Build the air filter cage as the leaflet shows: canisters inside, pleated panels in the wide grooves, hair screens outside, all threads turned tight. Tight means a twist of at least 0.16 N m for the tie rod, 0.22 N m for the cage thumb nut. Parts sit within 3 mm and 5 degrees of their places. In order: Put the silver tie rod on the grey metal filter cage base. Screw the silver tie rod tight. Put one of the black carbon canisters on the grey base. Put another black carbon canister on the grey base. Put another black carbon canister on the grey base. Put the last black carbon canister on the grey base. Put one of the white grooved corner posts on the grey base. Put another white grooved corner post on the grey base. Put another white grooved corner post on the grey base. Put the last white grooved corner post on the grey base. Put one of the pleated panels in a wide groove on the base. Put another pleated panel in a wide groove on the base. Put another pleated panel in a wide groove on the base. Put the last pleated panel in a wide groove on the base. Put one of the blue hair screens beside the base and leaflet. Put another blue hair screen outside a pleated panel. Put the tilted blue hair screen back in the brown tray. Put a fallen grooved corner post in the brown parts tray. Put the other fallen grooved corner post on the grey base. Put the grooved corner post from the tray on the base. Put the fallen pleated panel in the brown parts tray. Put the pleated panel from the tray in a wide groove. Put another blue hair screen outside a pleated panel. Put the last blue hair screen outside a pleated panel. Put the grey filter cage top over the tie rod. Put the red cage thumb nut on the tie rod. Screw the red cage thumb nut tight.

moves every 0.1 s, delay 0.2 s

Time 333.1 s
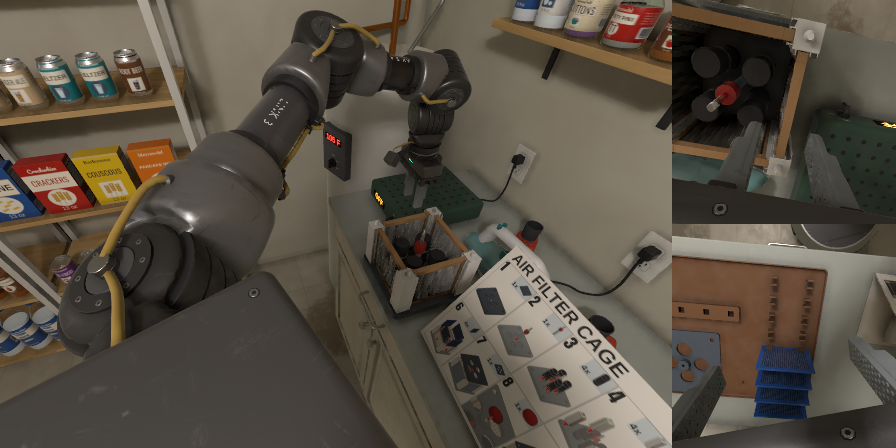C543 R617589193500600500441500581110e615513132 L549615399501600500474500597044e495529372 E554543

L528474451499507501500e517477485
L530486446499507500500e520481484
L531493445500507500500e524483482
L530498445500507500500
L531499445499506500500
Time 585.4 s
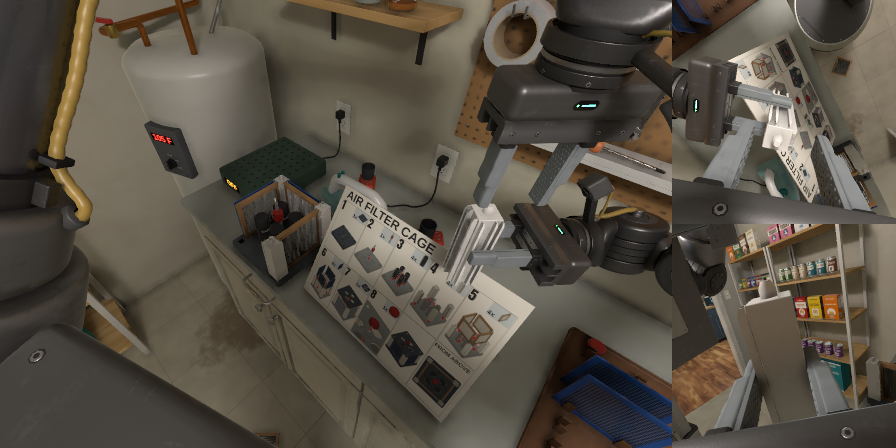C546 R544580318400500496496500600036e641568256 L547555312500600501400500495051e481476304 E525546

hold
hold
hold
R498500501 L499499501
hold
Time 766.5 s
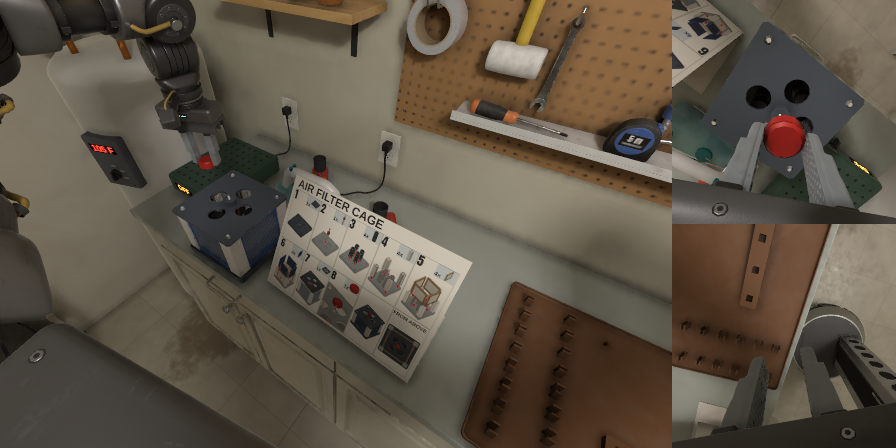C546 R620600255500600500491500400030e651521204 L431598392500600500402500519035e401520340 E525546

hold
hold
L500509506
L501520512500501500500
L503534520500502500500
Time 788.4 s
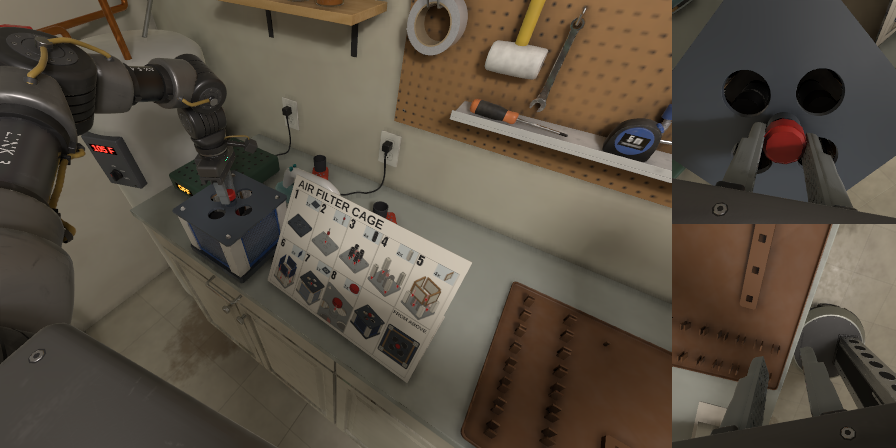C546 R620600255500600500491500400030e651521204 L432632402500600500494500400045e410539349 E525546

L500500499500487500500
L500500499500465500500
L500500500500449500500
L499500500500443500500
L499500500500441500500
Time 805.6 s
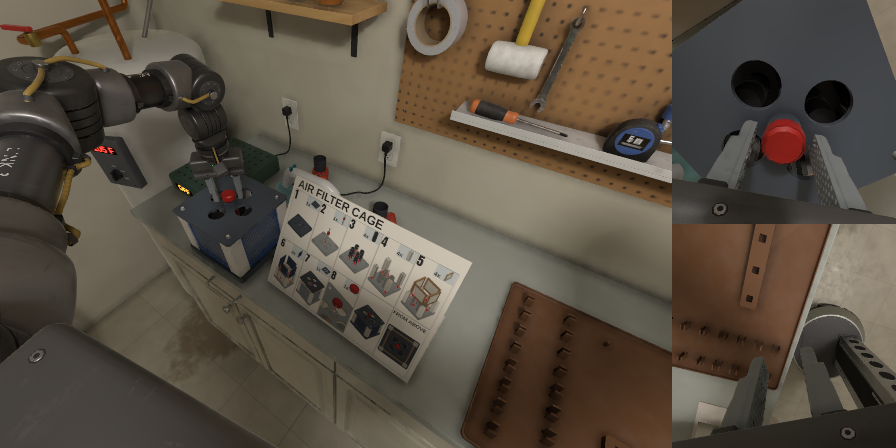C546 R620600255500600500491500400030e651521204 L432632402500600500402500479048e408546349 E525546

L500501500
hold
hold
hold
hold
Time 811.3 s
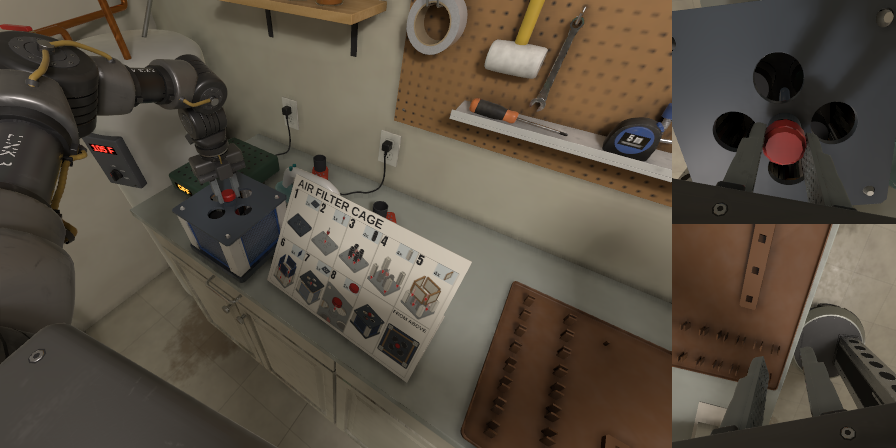C546 R620600255500600500491500400030e651521204 L432632402500600499580500559033e410540349 E525546

hold
hold
hold
hold
hold
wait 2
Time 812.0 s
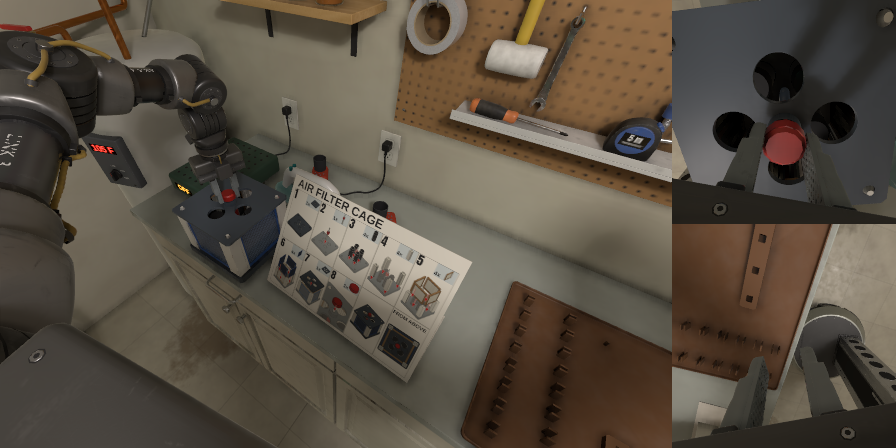C546 R620600255500600500491500400030e651521204 L432632401500600499580500559033e409540349 E525546

L500500500500500500517
hold
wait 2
L500497500
L500489501501501500500
L500478501
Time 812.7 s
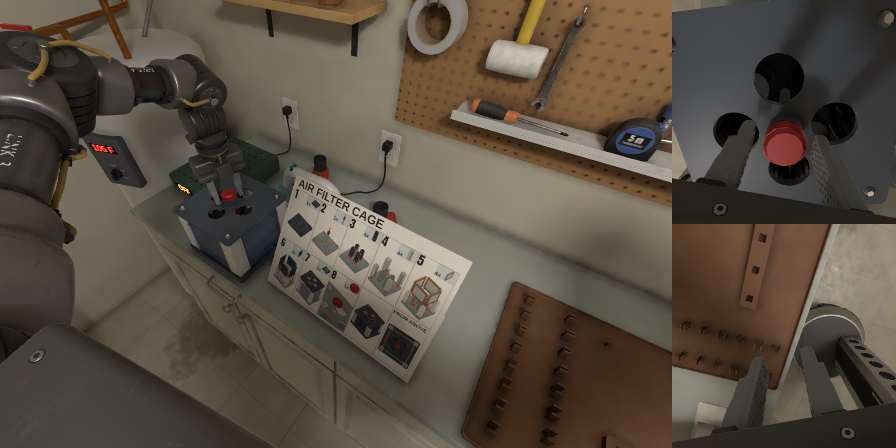C546 R620600255500600500491500400030e651521204 L432632401500600499580500559050e410540349 E525546

L500464501
L500454499
L501449497
L503451492500500501500
L507461482e492473488
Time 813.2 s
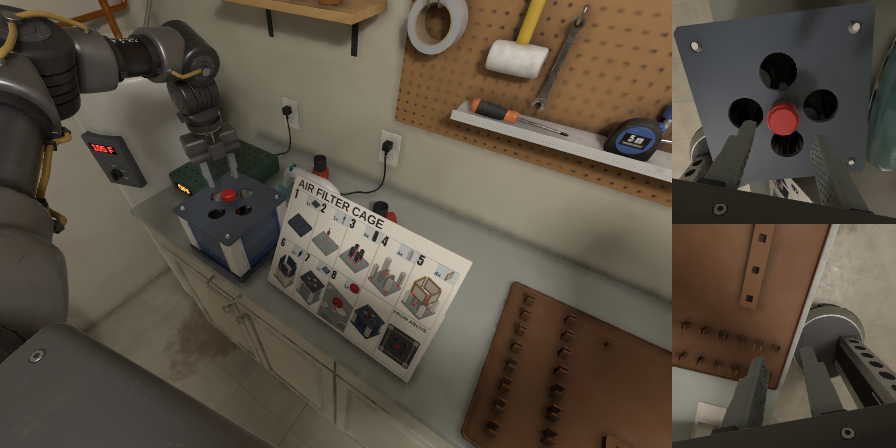C546 R620600255500600500491500400030e651521204 L432613401501600500581499559050e408530346 E525546

L509472473e486475485
L508486473e486485488
L506494480
L503500490
hold
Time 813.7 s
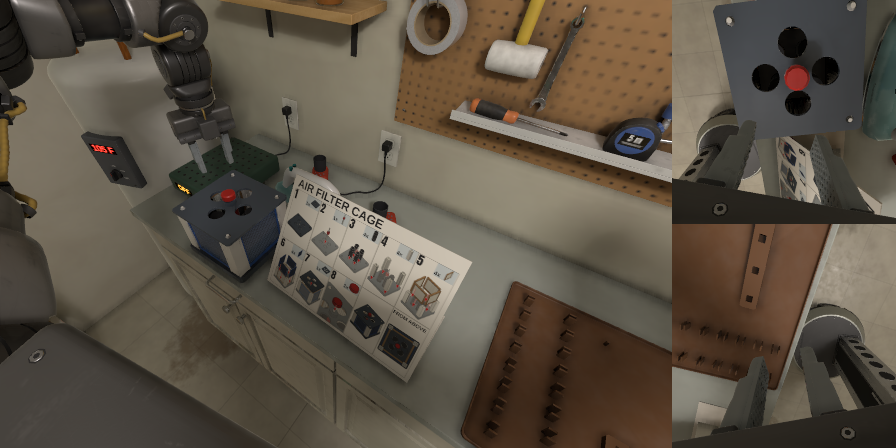C546 R620600255500600500491500400030e651521204 L436601391500600501581500559050e403521341 E525546

hold
hold
hold
hold
hold
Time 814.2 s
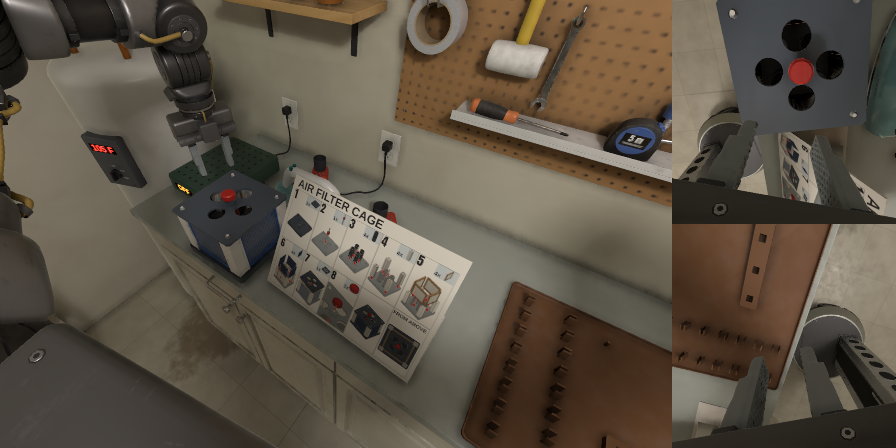C546 R620600255500600500491500400030e651521204 L436601390500600500581500559050e402521340 E525546

L501500500
hold
hold
hold
hold
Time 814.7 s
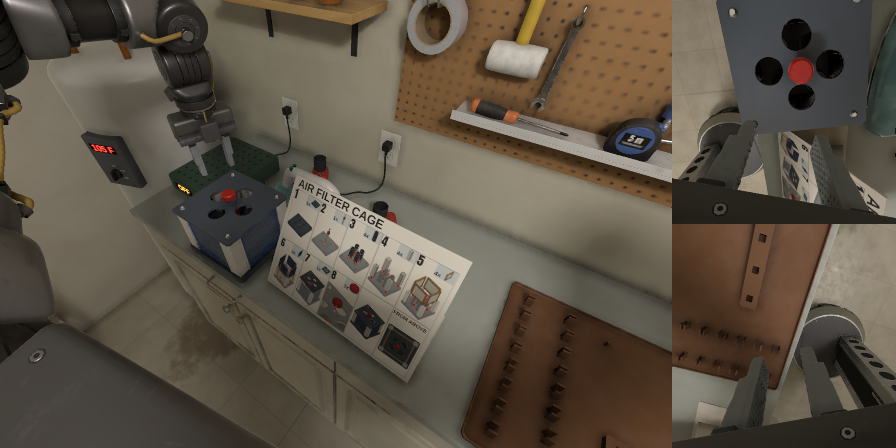C546 R620600255500600500491500400030e651521204 L436601390500600500581500559050e402521340 E525546

hold
hold
hold
hold
hold
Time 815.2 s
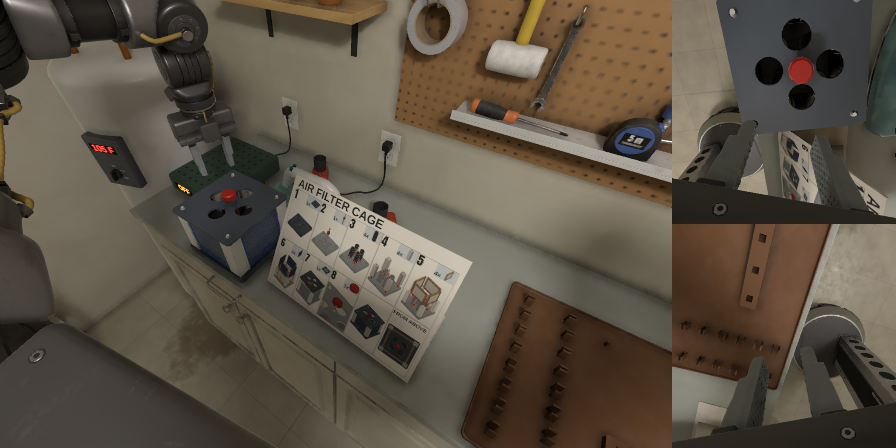C546 R620600255500600500491500400030e651521204 L436601390500600500581500559050e402521341 E525546

hold
hold
hold
hold
hold
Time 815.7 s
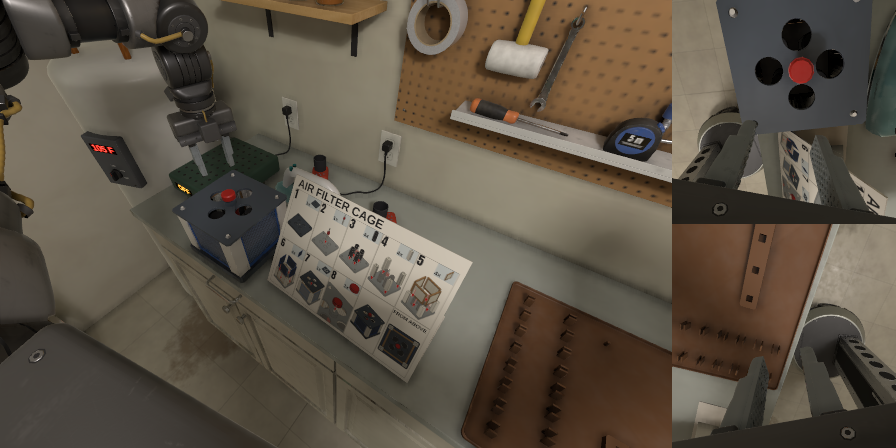C546 R620600255500600500491500400030e651521204 L436601390500600500581500559050e402521341 E525546

done
